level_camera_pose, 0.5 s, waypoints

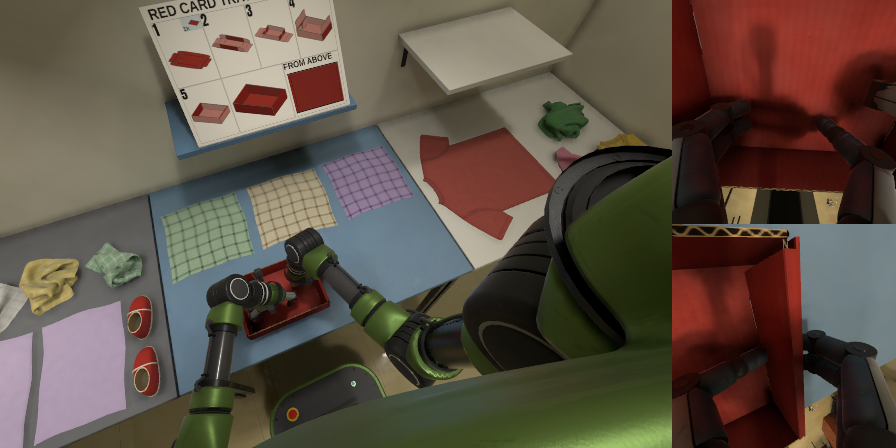R -51 926 351, 38 91 16, 84 -41 35, 14, tips 0 -24 126, 12 7 128, -12 8 128. L -176 921 254, -1 100 0, 93 1 37, 71, tips 0 44 144, 12 -44 146, -12 -44 145. Base. Camera 939, 0 86 50, 100 0 0
R487732338538591516584459535014t500500500i500500500m500500500 L456730313499600500593501537071t500500500i500500500m500500500 B500500500

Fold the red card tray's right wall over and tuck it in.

R487731338538591516584459536000t500514495i500483493m500483494 L456733313499600500593501537072t500502500i500501500m500499501
